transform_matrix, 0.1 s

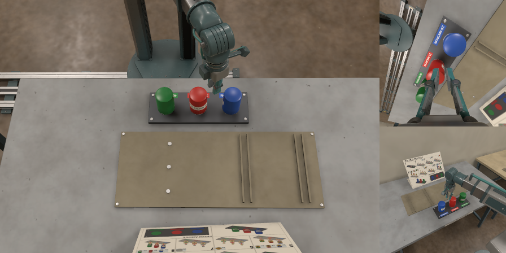R 560 222 151, 0 0 -100, 86 50 0, 16. Base. Camera 1167 167 1167, -42 -2 -91, 0 100 -2
matrix: -0.502 0.865 0.003 0.560 0.865 0.502 0.004 0.222 0.002 0.004 -1.000 0.151; gripper: 0.016
base: 0.000 0.000 0.000

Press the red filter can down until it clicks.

matrix: -0.501 0.865 0.002 0.560 0.865 0.501 0.002 0.185 0.001 0.003 -1.000 0.139
